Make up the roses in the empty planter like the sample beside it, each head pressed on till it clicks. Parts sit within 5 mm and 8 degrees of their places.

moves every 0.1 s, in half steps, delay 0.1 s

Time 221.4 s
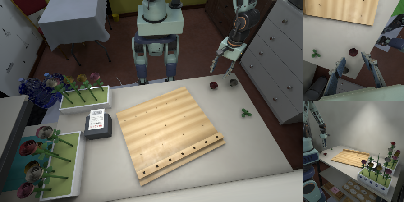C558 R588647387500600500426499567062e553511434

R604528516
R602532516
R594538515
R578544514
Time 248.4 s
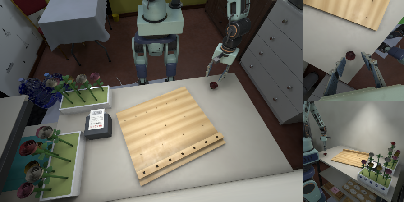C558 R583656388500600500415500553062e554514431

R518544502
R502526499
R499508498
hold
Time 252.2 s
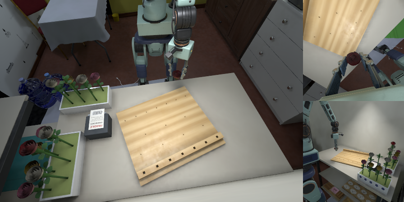C558 R520635377501600499410501544047e514494429

R402456484
R402458484501496502500
R402458484501494502500
R400458485501494502500
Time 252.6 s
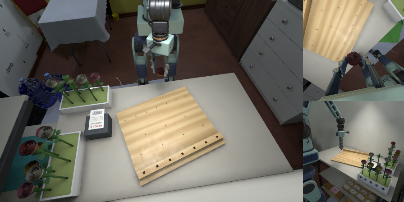C558 R501626374501600499409501541047e507491432

R400456485
R400456485500496500500
R404458484500494500500
R404458484501494502500
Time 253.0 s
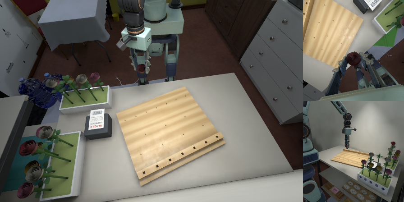C558 R480617371502600499407502538047e499490434

R400458485501496502500e484506489
R400458485501496502500
R402458484501496502500
R402458484499494503500
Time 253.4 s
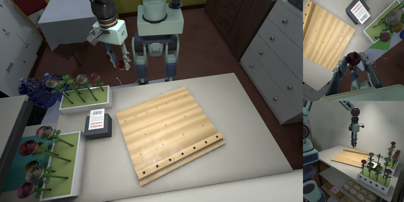C558 R458607367501600499406502534047e494491432

R402458484498494501500
R403456486500496500500
R403458486500496500500
R402460484501496502500
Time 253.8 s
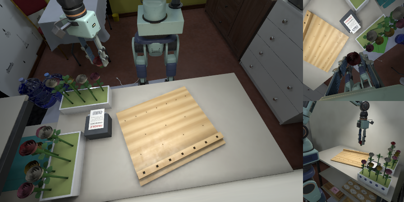C558 R437597363502600499405502530047e487494427

R402462484501496502500
R399462483498496501500
R398464486
R402472484498498501500
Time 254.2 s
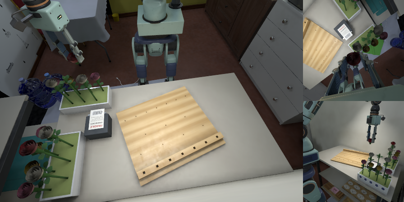C558 R412587359502600499404502527047e472503418

R406486485
R430506487
R464528493
R489530497
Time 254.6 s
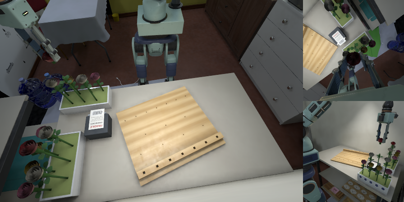C558 R395586357502600499403502526047e461513412

R498514501501500502500
R500502500
hold
hold
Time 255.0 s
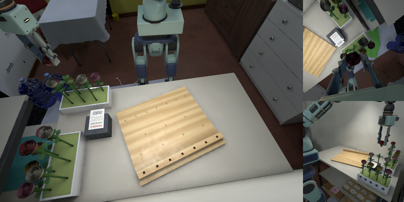C558 R394589356501600499403501526047e461513412

R503534501
R503566501
R500564500
R500542500
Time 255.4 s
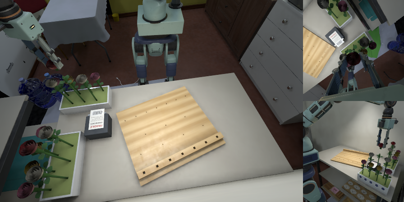C558 R394596357501600499403501526047e461514411

R503528501
R502522499
R500516500
R500514500
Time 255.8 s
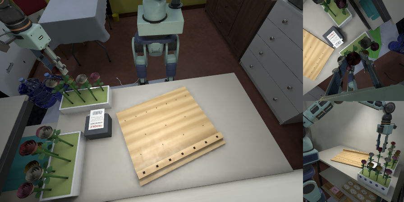C558 R394604357501600499403501526047e461515410

hold
hold
R500488500
R500464500
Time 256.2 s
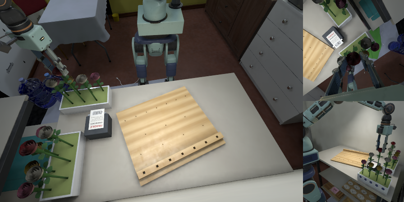C558 R394604357500600498403501526047e461515410

R498440501
R498436501
R499448498
R499466498
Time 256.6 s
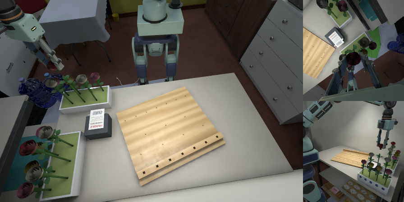C558 R394594357501600499403501526047e461513412

R500484500
hold
hold
hold
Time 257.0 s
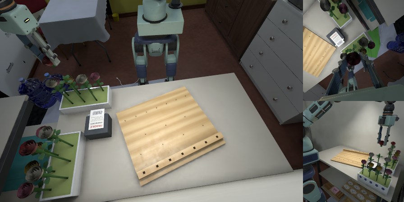C558 R394589357501600499403501526047e461513412

hold
hold
hold
R502534499e505504490
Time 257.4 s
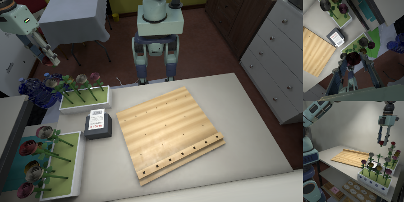C558 R394589356501600499403501526047e461513412

R503564501
R501564502
R500542500
R500528500
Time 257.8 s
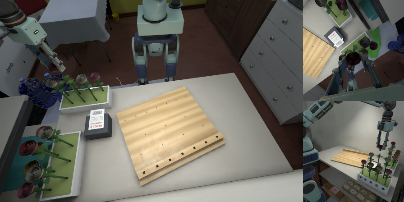C558 R394599357501600499403501526047e461514410

R500522500
R500516500
R500512500
R503510501
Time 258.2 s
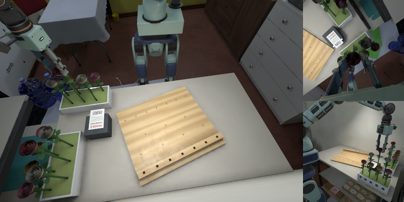C558 R394604357501600499403501526047e461515410

hold
hold
hold
R500488500
R500464500
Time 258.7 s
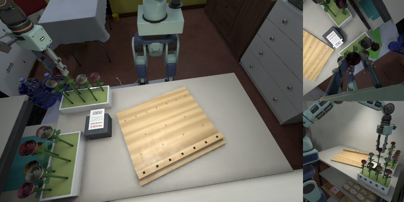C558 R395604357500600498403501526047e461515410

R497440499
R498436501
R498448501
R498466501
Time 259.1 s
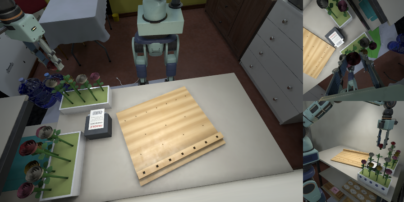C558 R394594356501600499403501526047e461513411

R497482499
hold
hold
hold
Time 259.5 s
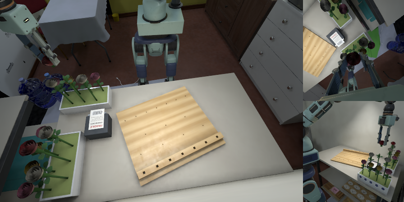C558 R394589356501600499403501526047e461513412

hold
hold
R503534501
R503564503
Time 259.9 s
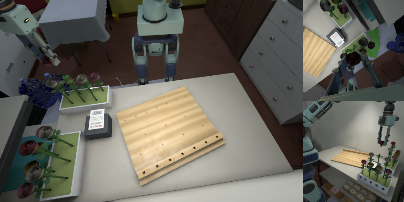C558 R394589356501600499403501526047e461513412

R503564503
R501544502
R500528500
R500522500
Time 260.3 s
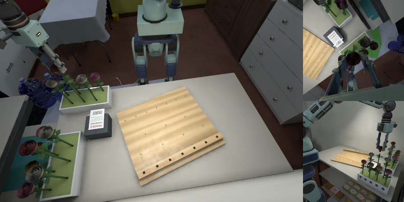C558 R394602357501600499403501526047e461515410

R500516500
R500512500
R502510499
hold
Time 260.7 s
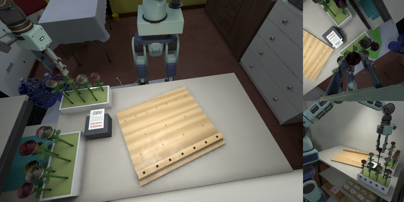C558 R394604357501600499403501526047e461515410

hold
hold
R500488500
R500464500
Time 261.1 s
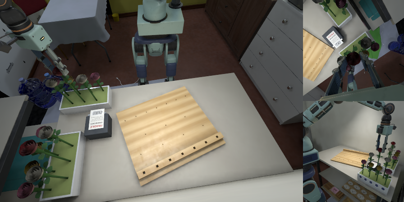C558 R395604357501600499403501526047e461515410

R497440499
R498436501
R497448499
R499466498
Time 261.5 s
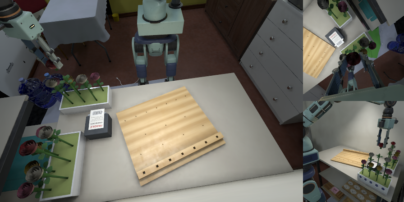C558 R394591357501600499403501526047e461513412

R499484498
hold
hold
hold
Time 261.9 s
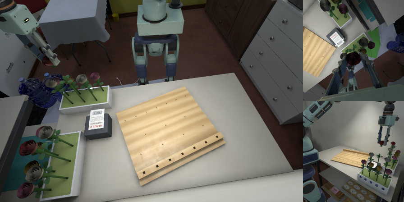C558 R394589356501600499403501526047e461513412

hold
hold
hold
R502534499
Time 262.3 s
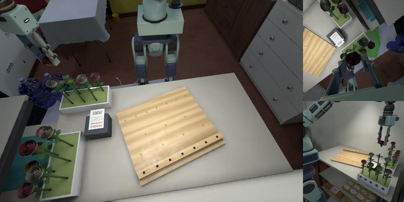C558 R394589356501600499403501526047e461513412

R502564499e504512486
R502566499
R500542500
R501528502
